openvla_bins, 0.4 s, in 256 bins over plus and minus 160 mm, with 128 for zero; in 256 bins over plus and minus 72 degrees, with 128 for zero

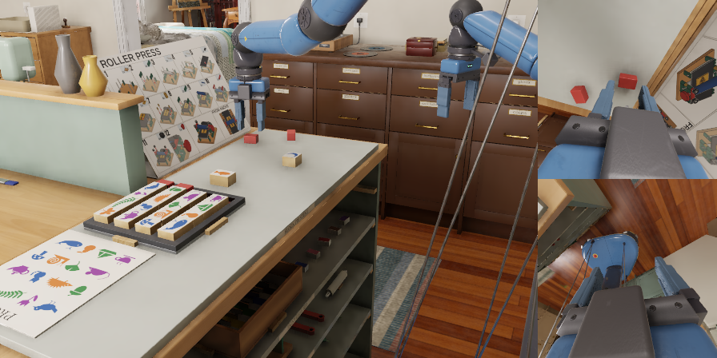R 464 -175 1348, 3 93 37, 81 -24 54, 94. L -46 -141 1421, 3 93 37, -96 -8 28, 45. Base. Camera 456, -3 -93 -37

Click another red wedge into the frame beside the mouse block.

128 128 128 128 128 128 255 128 142 133 128 129 128 65 128 128 128
